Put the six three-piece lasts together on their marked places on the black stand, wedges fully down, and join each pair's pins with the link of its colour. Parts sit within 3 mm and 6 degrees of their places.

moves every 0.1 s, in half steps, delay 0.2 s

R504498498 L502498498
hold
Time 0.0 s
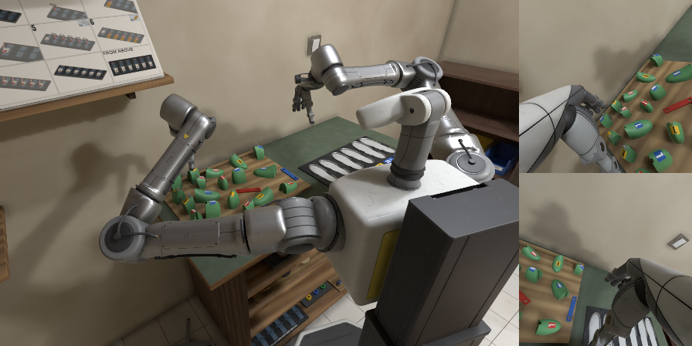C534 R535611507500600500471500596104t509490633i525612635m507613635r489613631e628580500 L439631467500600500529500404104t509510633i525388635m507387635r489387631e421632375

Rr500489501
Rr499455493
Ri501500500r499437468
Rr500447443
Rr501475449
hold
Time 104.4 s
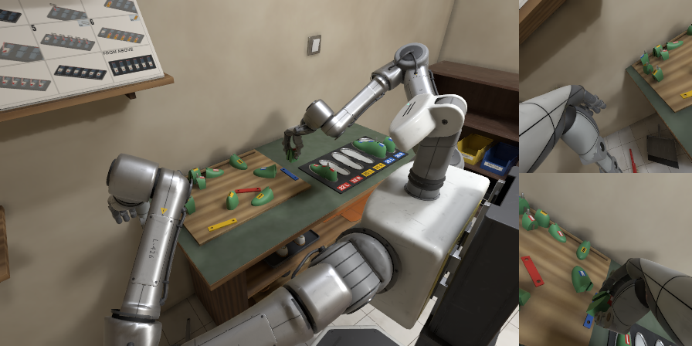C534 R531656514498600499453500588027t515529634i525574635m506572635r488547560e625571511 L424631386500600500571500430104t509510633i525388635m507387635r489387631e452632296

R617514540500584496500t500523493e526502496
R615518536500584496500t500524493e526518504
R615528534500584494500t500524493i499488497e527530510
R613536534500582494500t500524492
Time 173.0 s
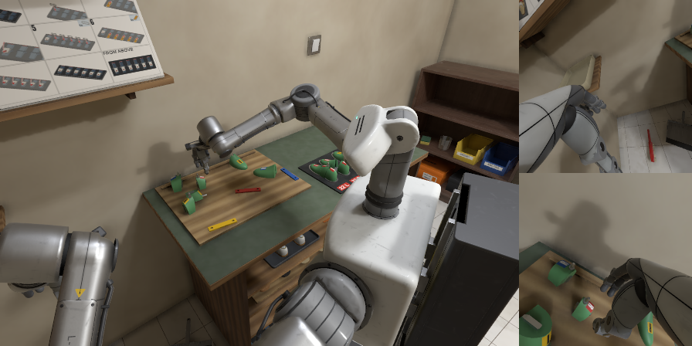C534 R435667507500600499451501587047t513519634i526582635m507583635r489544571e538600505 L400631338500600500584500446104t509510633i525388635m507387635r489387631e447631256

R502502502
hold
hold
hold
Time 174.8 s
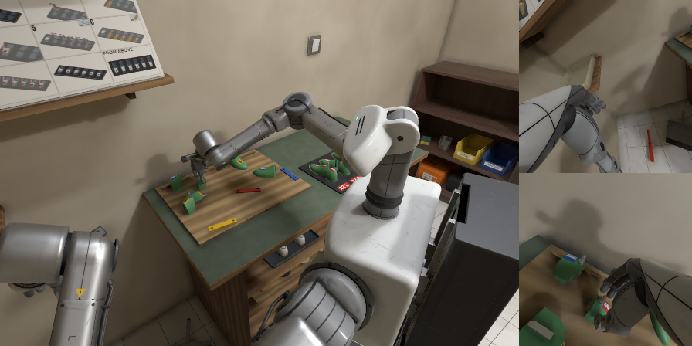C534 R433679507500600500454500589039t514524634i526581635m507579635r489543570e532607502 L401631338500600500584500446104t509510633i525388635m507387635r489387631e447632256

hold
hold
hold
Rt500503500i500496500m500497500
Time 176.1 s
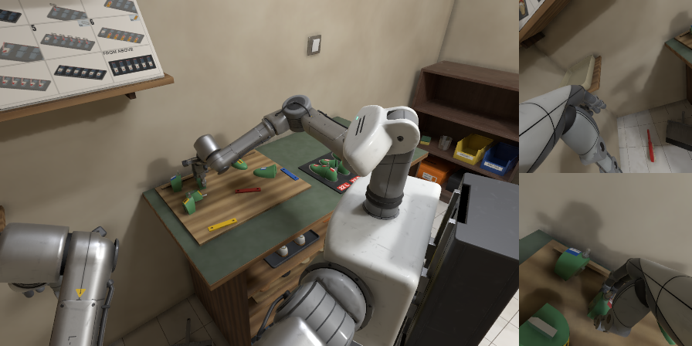C534 R433682507500600500454500589032t514525634i526573635m507575635r489544571e531609503 L401631338500600500584500446104t509510633i525388635m507387635r489387631e447632256

R502488500t502524493i499487497m499488496r500500497
R504468502500498500500t502523493i499487497r500500497e500482498
R524446504500492500500t502524493r500500497e525460508
R557426512500482500500t502524493r500500497
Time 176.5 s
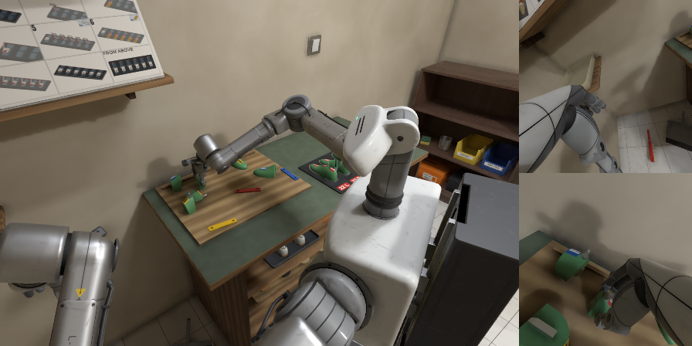C534 R433681507500600500454500589029t515528634i526573635m506574635r489544567e531609503 L401631338500600500584500446104t509510633i525388635m507387635r489387631e447632256

R596428519500470500500t502524493r500501497
R626444527498458500500t502524493r500501497
R642464530498452498500t502524493
R649478532498450498500t502524493r500501498
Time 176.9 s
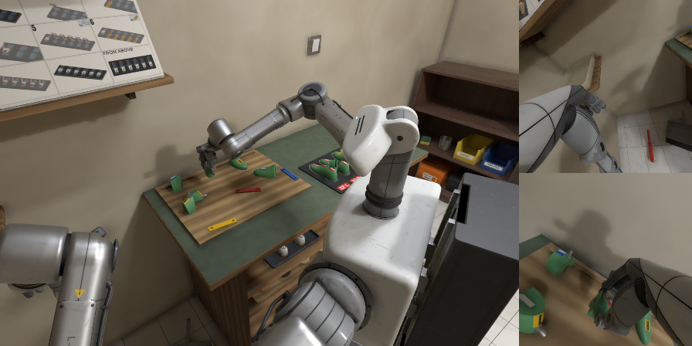C534 R447668509500600501440499580029t515527634i526572635m507574635r489544563e545599508 L401631338500600500584500446104t509510633i525388635m507387635r489387631e447632256

R648486530498450498500t502524493e675480508
R648492530498450498500t502524493r500501499e670480490
R650496529498450498500t502524493r499501499e663486476
R651498531498450500500t502524493e654488463
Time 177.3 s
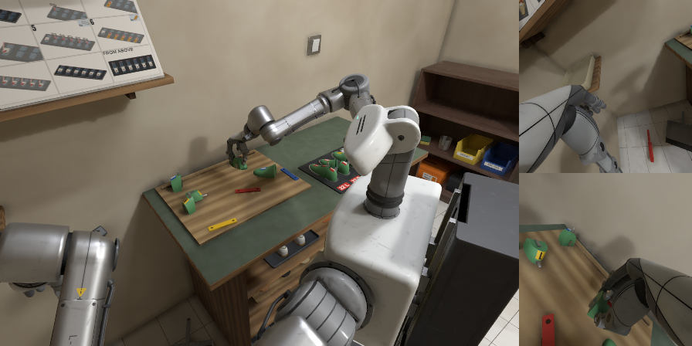C534 R477664515500600501416500554029t515527634i526572635m507574635r489545561e581595513 L401630338500600500584500446104t509510633i525388635m507387635r489387631e447632256

R651498531498450500500t502524493
R651500531498450498500t502524493
R649500532498450498500t501524493
R649498532498450498500t501524493
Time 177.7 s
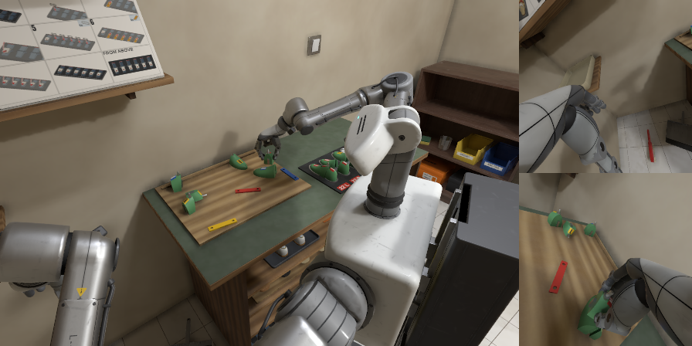C534 R507663522500600501402500522029t515527634i526572635m507574635r488546560e614592506 L401630338500600500584500446104t509510633i525388635m507387635r489387631e447632256

R648498530498450498500t501524493
R648498528498448498500t501524493
R648500528498448498500t501524493e548514467
R646500530498448498500t501524493e538518473
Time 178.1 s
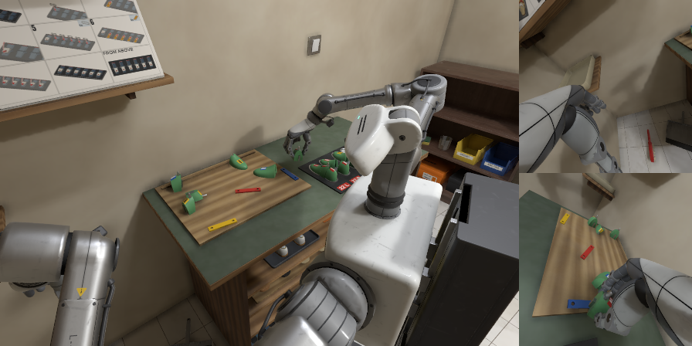C534 R538664528500600501401500486029t515527634i526572635m507574635r488546560e635591494 L401630338500600500584500446104t509510633i525388635m507387635r489387631e447632257

R642504528498450498500t501524493
R634510527498454496500t501524493
R608514520498464496500t501524493
R571516515500476498500t501524493
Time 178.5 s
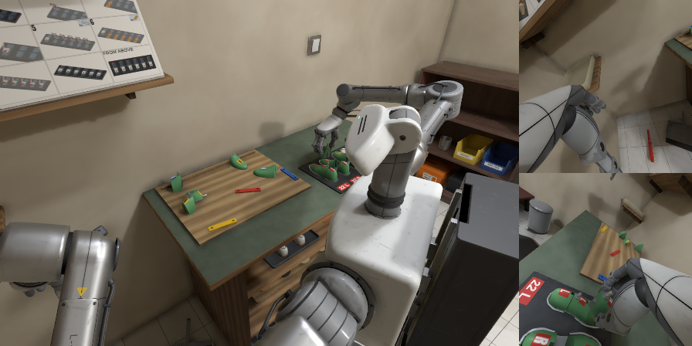C534 R567665534499600501412499452029t515527634i526572635m507574635r488546560e645594487 L401630338500600500584500446104t509510633i525388635m507387635r489387631e447632257

R539514507500486498500t501524493
R516506503t501524493
Rt501524493
R502498498t501524493
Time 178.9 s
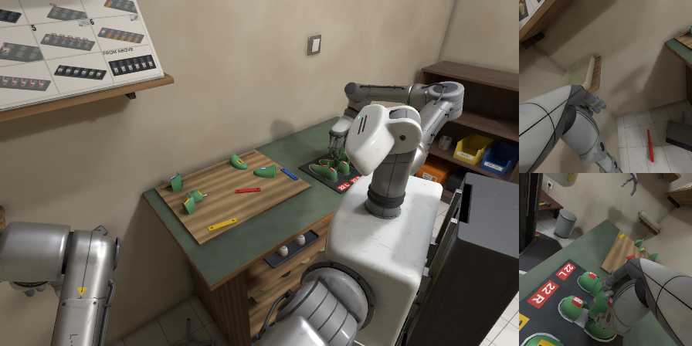C534 R580668537499600500421499439029t515527634i526572635m507573635r488546560e645595486 L401630338500600500584500446104t509510633i525388635m507387635r489387631e447632257

R502498498500500498500t501524493
Rt501524493
R502500496500502500500t501524493
R502504496t501524493
R504506496502502500500t501524493
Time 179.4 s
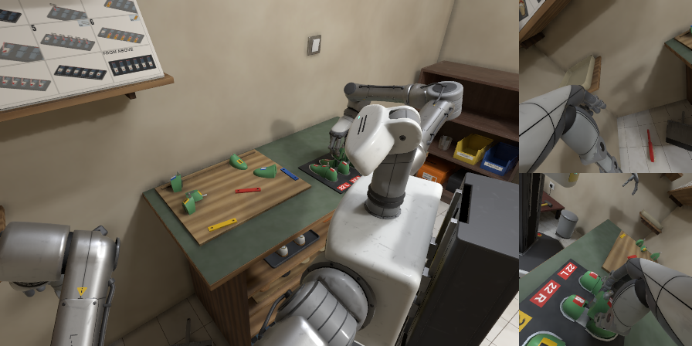C534 R581668537500600500421500439029t515527634i526572635m507573635r488546560e645595487 L401630338500600500584500446104t509510633i525388635m507387635r489387631e447632257

R502508496502502500500t501524493
R502510496t501524493
R500514498t501524493
R498518502t501524493
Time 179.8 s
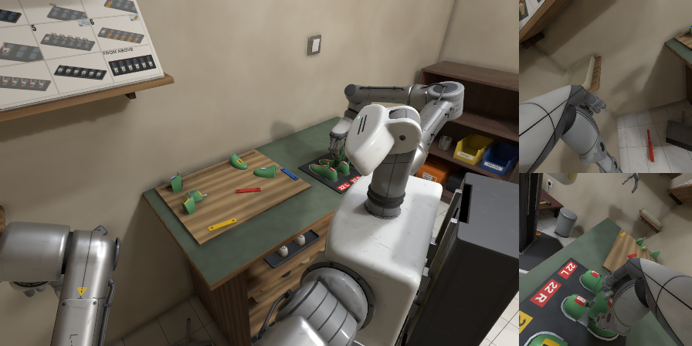C534 R581669536500600501420501440029t515527634i526572635m507573635r488546560e646595486 L401630338500600500584500446104t509510633i525388635m507387635r489387631e447632257

R498522502t501524493
R500526500t501524493
R502530498t501524493
R502530498t501524493
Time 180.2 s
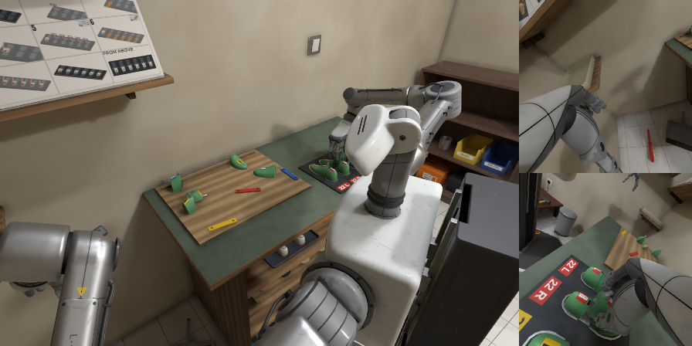C534 R581674537500600500420501440029t515527634i526572635m507574635r488546560e644595488 L401630338500600500584500446104t509510633i525388635m507387635r489387631e447632257

R500528500t501524493
R502524500t500524493
R502518498t500524493
R502510498t500524493
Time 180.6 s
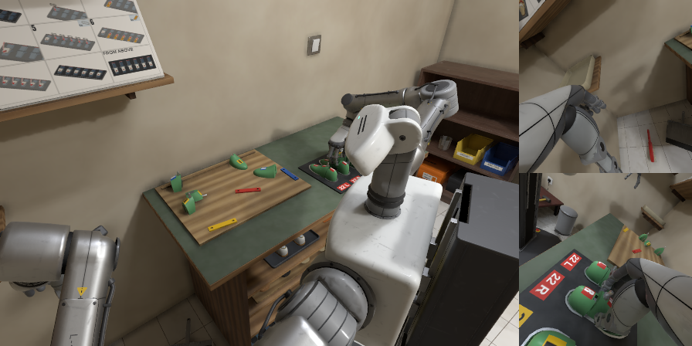C534 R580680537500600500420501440029t515527634i526572635m507574635r488546560e642594490 L401630338500600500584500446104t509510633i525388635m507387635r489387631e447632257

R502504498t500524493
Rt500524493
R500500498t500524493
Rt500524493
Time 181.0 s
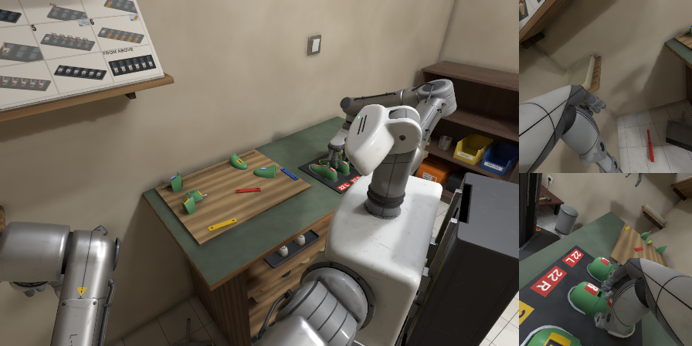C534 R581683537500600501420501440029t515527634i526572635m507574635r488546560e641594490 L401630338500600500584500446104t509510633i525388635m507387635r489387631e447632257

Rt500524493
Rt500513497i499494498m500495498
Rt500501500i500500501m500500501
Rt500499500i500501500m500501500
hold
R502490500t500500499i500501499m500501499
R502470500t500499500i500501500m500501500
R486446499500498500500t499496500i500506500m500505500r500500501
R458428501t499492500i500510500m500509500r500498505
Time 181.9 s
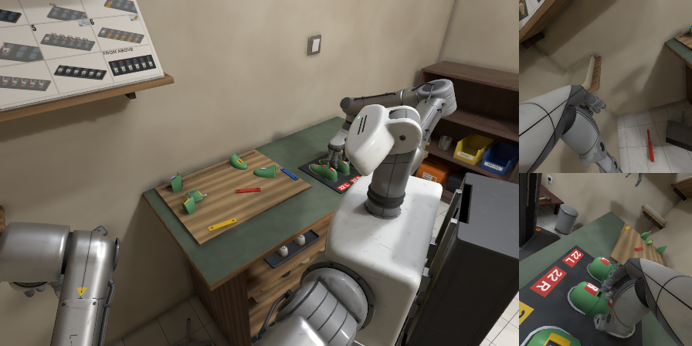C534 R581683537500600501420501440033t514525634i526574635m507575635r488546560e641594490 L401630338500600500584500446104t509510633i525388635m507387635r489387631e447632257

R422428505t498490500i500512500m500511501r501497507
R387442512500498500500t499492500i500509500m500509501r501497507
R367462513r501499506
R359476514500498500500r500500504
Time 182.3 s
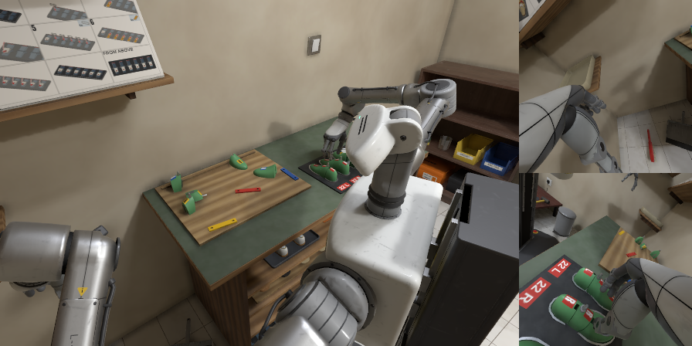C534 R572670538500600501420501440049t513518634i526583635m507584635r489544564e640593491 L401630338500600500584500446104t509510633i525388635m507387635r489387631e447632257

R356484512500498502500
R356488512500496502500r500500501e381486552
R359494514r500500501e373486545
R357494514502498502500e366490539
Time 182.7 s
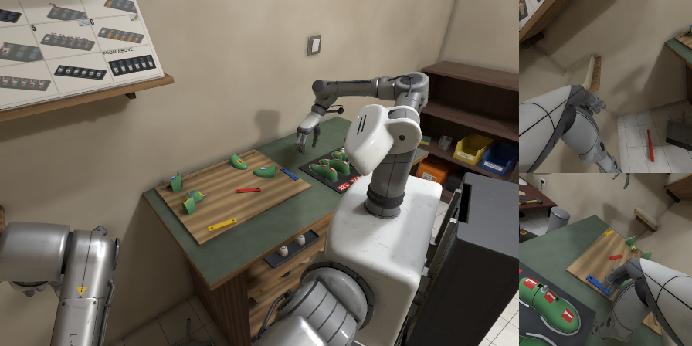C534 R543664541501600500421501438058t513513634i526588635m507588636r489543570e622591502 L401630338500600500584500446104t509510633i525388635m507387635r489387631e447632257

R357500514502498502500e364502532
R355502514502498502500e357510524
R357504514502498502500e361534520
R357506514502498502500e363554514
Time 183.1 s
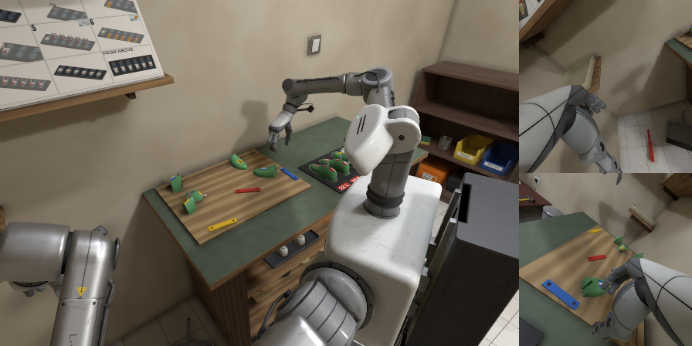C534 R514663544501600500423500436059t512513634i526588635m507589636r489543571e595589511 L401630338500600500584500446104t509510633i525388635m507387635r489387631e447632257

R363514514500498502500e358568504
R367522515502498502500e345566487
R393528512502498502500
R432530507
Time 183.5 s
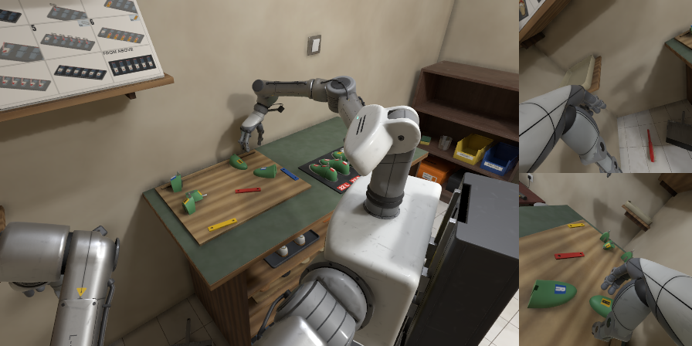C534 R483665547501600499424500435059t512513634i526588635m507589636r489543571e566598513 L401630338500600500584500446104t509510633i525388635m507387635r489387631e447632256

R470524504
R494512502
hold
hold
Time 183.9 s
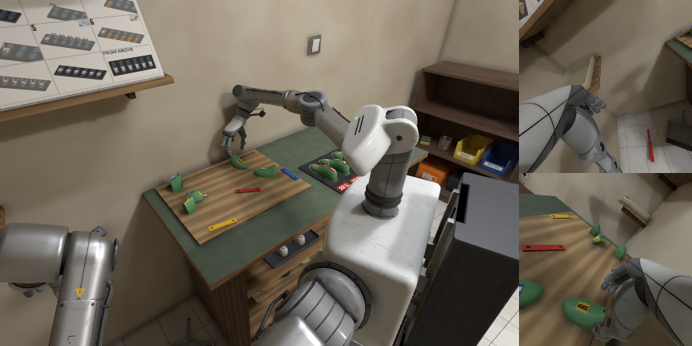C534 R467671549501600499425500434059t512513634i526588635m507589636r489543571e545608509 L401631338500600500584500446104t509510633i525388635m507387635r489387631e447632256

hold
hold
hold
hold
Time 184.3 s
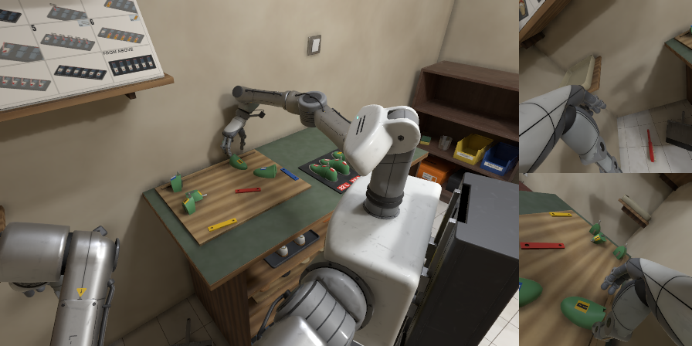C534 R467671549500600500425500434059t512513634i526588635m507589636r489543571e545608509 L401630338500600500584500446104t509510633i525388635m507387635r489387631e447632256

hold
R502522496
R502546496
R504556498
R502548500
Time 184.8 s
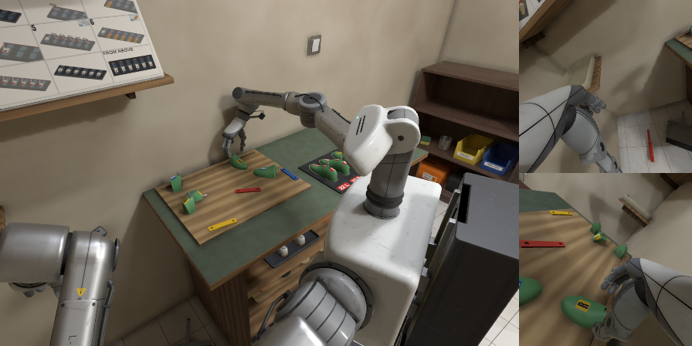C534 R467674549500600500425500434059t512513634i526588635m507589636r489543571e545609509 L401630338500600500584500446104t509510633i525388635m507387635r489387631e447632256

R504536498
R504526498
R504514498
hold
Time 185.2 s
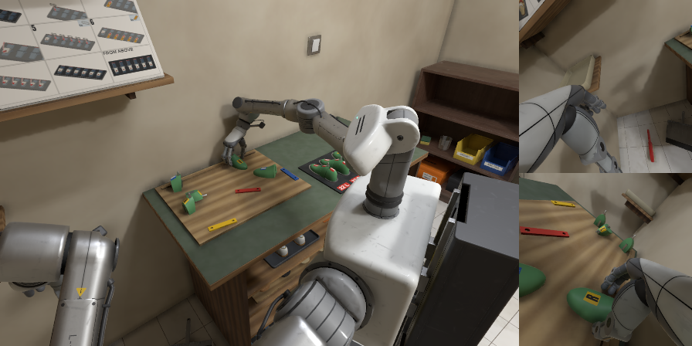C534 R467684549500600500425500434059t512513634i526588635m507589636r489543571e544615509 L401631338500600500584500446104t509510633i525388635m507387635r489387631e447632256

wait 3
Rt501504500i500496500m500496500
Rt501505500i500495500m500495500
Rt501505500i500495500m500495500
Rt501504500i500495500m500495500
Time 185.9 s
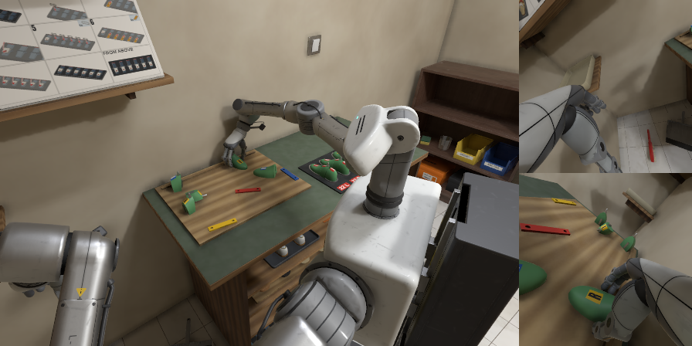C534 R467685549500600500425500434057t513514634i526587635m507588636r489543571e544616509 L401630338500600500584500446104t509510633i525388635m507387635r489387631e447632256

Rt501504500i500495500m500495500
Ri500495500m500495500
Rt500504500i499498500m500498499
Rt501514498i499494499m500494498r500501497
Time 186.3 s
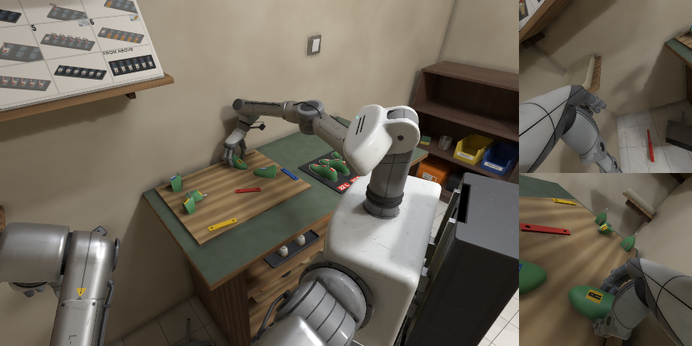C534 R467685549500600500425500434046t513518634i526581636m507581636r489543571e544616509 L401630338500600500584500446104t509510633i525388635m507387635r489387631e447632256

Rt502524495i499490498m500490497r500500497
Rt502526494i499488497m500488496r500500497
R504486498t502527494i499486497m500486496r500500497
R504466498500502500500t502526494r500500497e500480496
R520442503500514500500t502527493r500500497e539456509
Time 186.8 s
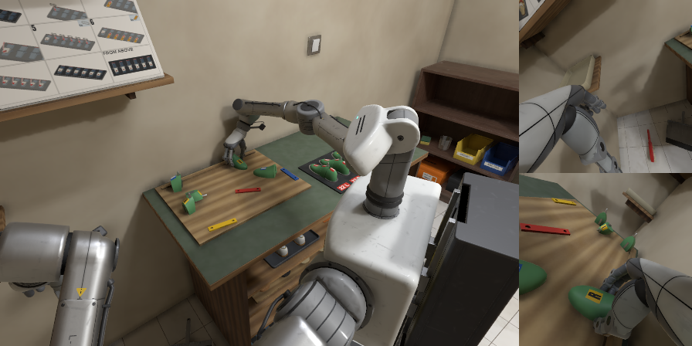C534 R467685549500600500425500434043t514520634i526580635m507580635r489544568e544616509 L401630338500600500584500446104t509510633i525388635m507387635r489387631e447632256

R553426506500532500500t502527493r500501497e598430523
R589428512500554500500t502527493r500501497e650414524
R615442514500572500500t502526493m499487496r500501497e675414510
R627460515500582502500t502526493r500501497e674424494
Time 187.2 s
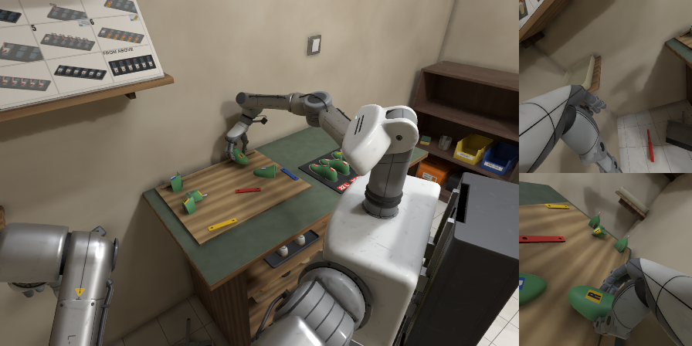C534 R471675550501600500418501443043t514520634i526579635m508580635r489544565e554606512 L400631338500600500584500446104t509510633i525388635m507387635r489387631e447632256

R629474515500584502500t502526494e659438479
R629484515498584500500t502526494r500501499
R629490513498582500500t502526494r500501499
R629496513500582500500t502527493
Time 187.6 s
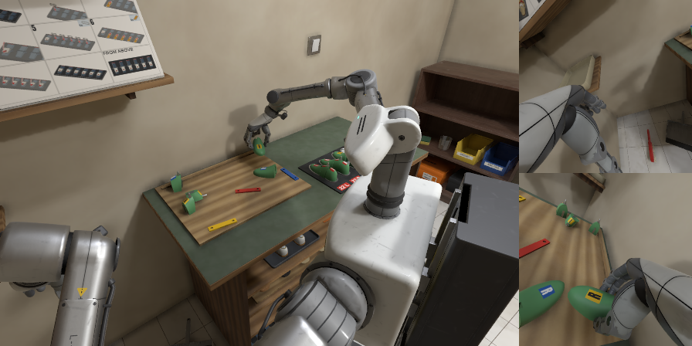C534 R496667553501600501400501495043t514520634i526579635m507580635r489545561e590590511 L401630338500600500584500446104t509510633i525388635m507387635r489387631e447632256

R627496513500584502500t502527493
R625496515500584502500t502527493
R626498517500584500500t502527494
R628498517500584498500t502527494
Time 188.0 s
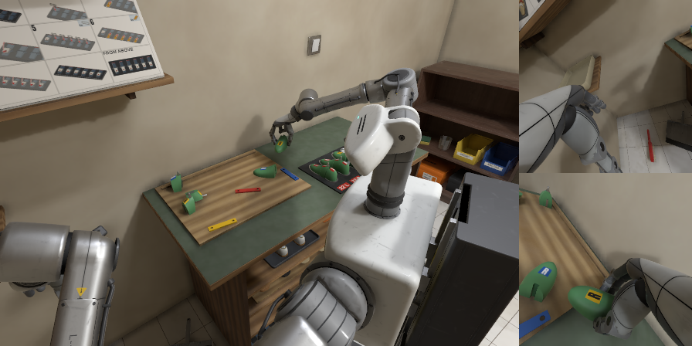C534 R522665556500600500415500552043t514520634i526579635m507580635r489546560e619590503 L401630338500600500584500446104t509510633i525388635m507387635r489387631e447632256

R630498519500586498500t502527493
R630498519502586498500t502527493
R630500519500586498500t502527493
R630502519500584496500t502527493
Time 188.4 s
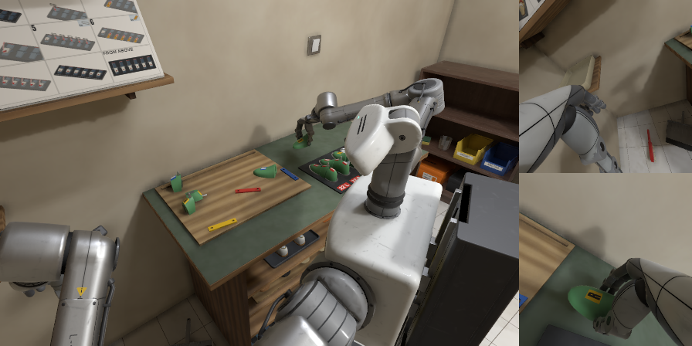C534 R548665560499600499459500591043t514520634i526579635m507580635r489546560e637595494 L401630338500600500584500446104t509510633i525388635m507387635r489387631e447632257

R630504519500584496500t502527493
R630510519500586496500t502527493e511508491
R632516519498586496500t502527493
R626524519498580496500t502526493
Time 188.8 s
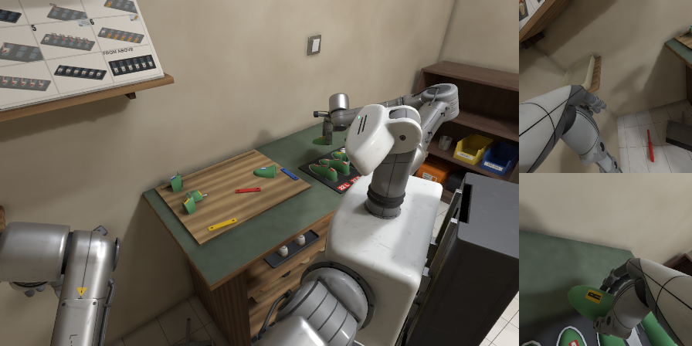C534 R575666563498600500518500598043t514520634i526579635m507580635r489546560e644597488 L401630338500600500584500446104t509510633i525388635m507387635r489387631e447632257

R613536516500572496500t502526493
R585542512500556496500t502526494
R553542506500536496500t502526494
R524530502500516496500t502526494
